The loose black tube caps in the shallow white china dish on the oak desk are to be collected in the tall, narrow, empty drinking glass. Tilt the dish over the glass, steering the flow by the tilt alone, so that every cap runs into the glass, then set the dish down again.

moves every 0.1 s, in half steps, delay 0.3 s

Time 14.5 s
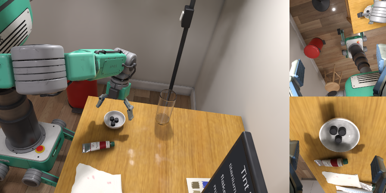C545 R491676394490597476592500461116e453584345 L496566454500600500487500401116e432530508

R500550500500500500492e508538506
R498540500e508538504
R498524498
R498510498
hold
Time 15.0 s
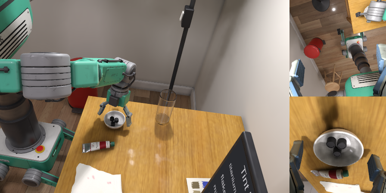C545 R491687395489596476592501461108e455591347 L496566454500600500487500401116e432530508

hold
R498496500500500498460
R498496500500500498460
R498496500500500500460
R498498498500500500460
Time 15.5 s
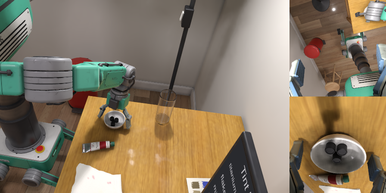C545 R491690394490596476592500461108e456593347 L496566454500600500487500401116e432530508

R498498498502500500460
R498498498502500500490
R498498500500500500490
R498498500500500500490
hold
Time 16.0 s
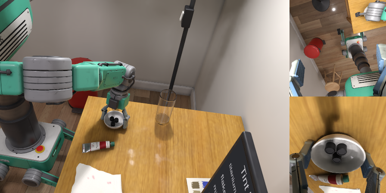C545 R491689395490597476592500461083e456593347 L496566454500600500487500401116e432530508

hold
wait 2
R498480500
R498458500
R500432498
R502414500e490460492
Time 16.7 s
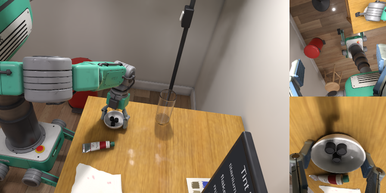C545 R491689395490597476592500461083e456593347 L496566454500600500487500401116e432530508

R512402504e490462496
R526400508502500500500e490464504
R542406514508500496500e492474506
R556416522516500492500e496486504
R570426526522500490500e500498506
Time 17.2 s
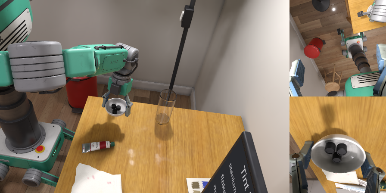C545 R493668395490597477592500461083e453583345 L496566454500600500487500401116e432530508

R578436528528500488500e504508508
R584448530532500486500e510522512
R586458532532500484500e512530516
R586468532534500484500
R584476530534500484500
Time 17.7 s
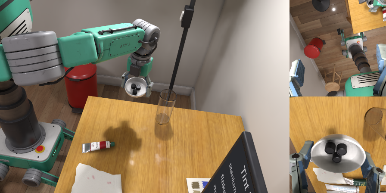C545 R511648402498600496592500461083e452578346 L496566454500600500487500401116e432530508

R580486530534500484500
R574494528534500484500
R560502524532500484500
R546508518528500486500
R528510510522500490500
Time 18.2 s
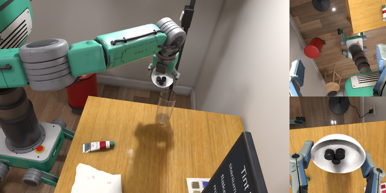C545 R535642411510596527592501462083e455587352 L496566454500600500487500401116e432530508

R512512504514502492500
hold
R496500498502500498500
hold
hold
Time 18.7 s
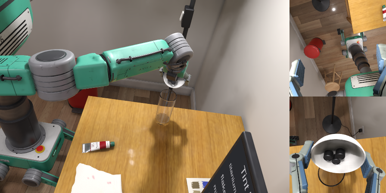C545 R545644415519587546592500461083e457596354 L496566454500600500487500401116e432530508

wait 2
R494498498
hold
R494496498
hold
R496496498
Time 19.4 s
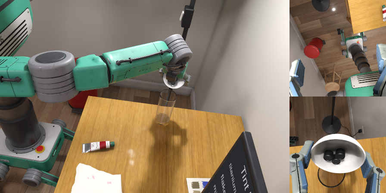C545 R545645415519587546592500462083e457596353 L496566454500600500487500401116e432530508

R496496498502500500500
R496498498510500496500
R494498494520500492500
R494500492528500490500e496534440
R494500490530500488500e492544436
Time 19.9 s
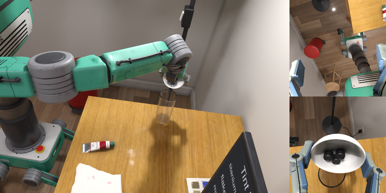C545 R544645415520586547592500462083e457596353 L496566454500600500487500401116e432530508

R494500490530500488500
R494494492528500488500
R492496494524500488500
R494494494522500490500
R494494494522500492500
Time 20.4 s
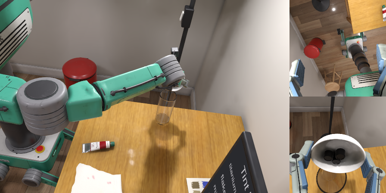C545 R544645413527571565592500461083e455604336 L496566454500600500487500401116e432530508

R494496492522500490500
R494496492522500490500
R494496494524500490500
R494496494522500490500
R494496494522500492500
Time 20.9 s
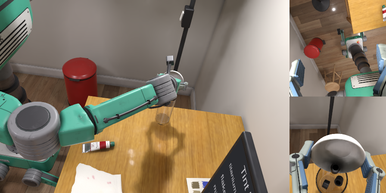C545 R543645411534550580592500461083e452613325 L496566454500600500487500401116e432530508

R494494492522500492500
R494494492522498490500
R494494494522500490500
R494496494522500490500
R494494494522500490500
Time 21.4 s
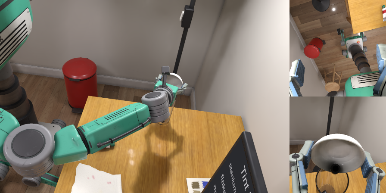C545 R542645409537530588592500461083e448625320 L496566454500600500487500401116e432530508

R494494492522500492500
R494496494520500492500
R494496496516500492500
hold
hold
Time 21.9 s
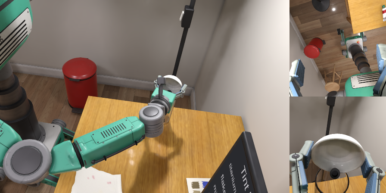C545 R541644407538508592592500461083e444639320 L496566454500600500487500401116e432530508

R498496502500500500500
hold
hold
hold
hold
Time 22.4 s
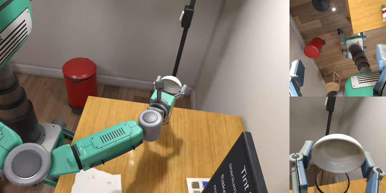C545 R541644406539502592592500461083e442644322 L496566454500600500487500401116e432530508

R500496502
hold
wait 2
R492484498490500504500
R488474498480500508500
R480472496474500510500e510434468
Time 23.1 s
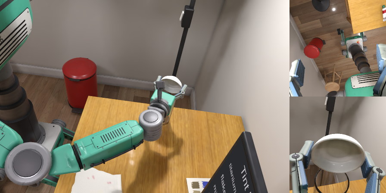C545 R541644407538502592592500461083e442644322 L496566454500600500487500401116e432530508

R472480494468500512500e506426466
R466486492466500514500
R462490490466498516500
R458498488466498516500
R458502488466500514500
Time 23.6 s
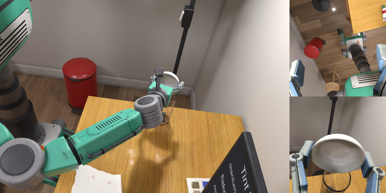C545 R538640406538522590592500461083e443630314 L496566454500600500487500401116e432530508

R456506490464500514500
R456508490464498516500
R456512488466500516500
R454518488466500514500
R452520488466498514500e502452516
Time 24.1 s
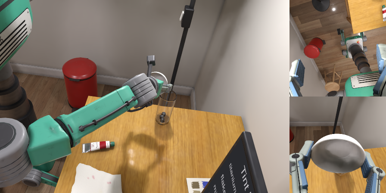C545 R526641402532557575592500461083e442606308 L496566454500600500487500401116e432530508

R454522488466500514500e504460520
R454526488464500514500e506464524
R454528488464500514500
R454530488466500516500
R454534488466500516500
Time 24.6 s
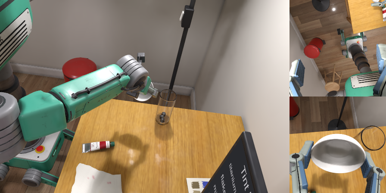C545 R514648398522582553592500461083e442590310 L496566454500600500487500401116e432530508

R456538488466498514500
R456540488466498514500
R456544488466500514500
R458548488466500514500e522500550
R462552488466500514500e526512554
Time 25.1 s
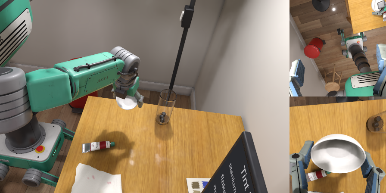C545 R503657395511596526592500461083e444581319 L496566454500600500487500401116e432530508

R464558490466500514500e528518560
R468562492466500514500e528524566
R474562492470500512500e528534564
R486560496478500508500
R494554498488500506500
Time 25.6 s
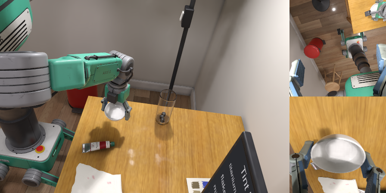C545 R492672391497600494592500462083e449580332 L496566454500600500487500401116e432530508

R496540498
R496524498498500500500
R496510500
hold
hold
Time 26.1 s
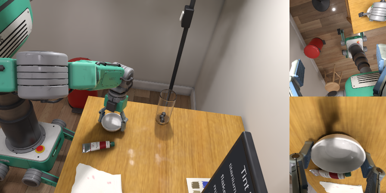C545 R489688390489597476592501461083e454588344 L496566454500600500487500401116e432530508

hold
hold
hold
R500498498
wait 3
R498498498500500500524
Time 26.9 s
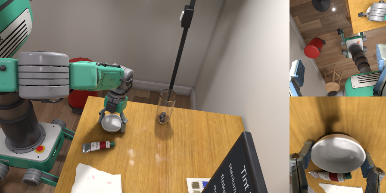C545 R489689390490597476592500462083e455589345 L496566454500600500487500401116e432530508

hold
hold
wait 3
R498484498
R496460496e494484488
R488436490e486464476
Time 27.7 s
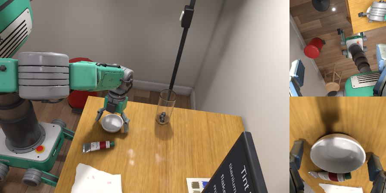C545 R489690390490596476592500462107e455589345 L496566454500600500487500401116e432530508

R478420480e480452466
R470414468e472444456
R460420458e464442448
R454430456e462452446
R456442456
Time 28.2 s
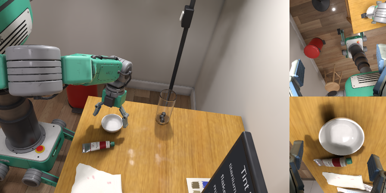C545 R487677388490597476592500462107e452581340 L496566454500600500487500401116e432530508

R464458462
R472470470
R482482482
R492492494
R498496500500500500500
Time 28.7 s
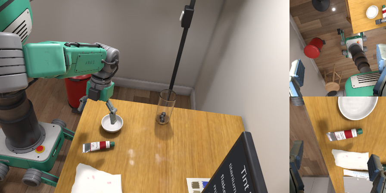C545 R477661377490597476592500462107e441568326 L496566454500600500487500401116e432530508

hold
hold
hold
hold
R498498502
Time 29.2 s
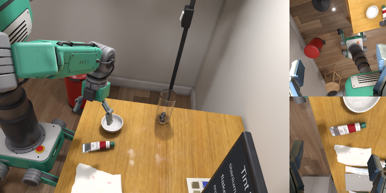C545 R474658374490597476592500461107e439566323 L496566454500600500487500401116e432530508

hold
hold
hold
hold
hold
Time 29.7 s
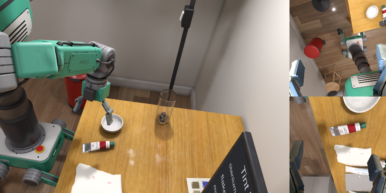C545 R474658374490597476592500462107e439566324 L496566454500600500487500401116e432530508

done
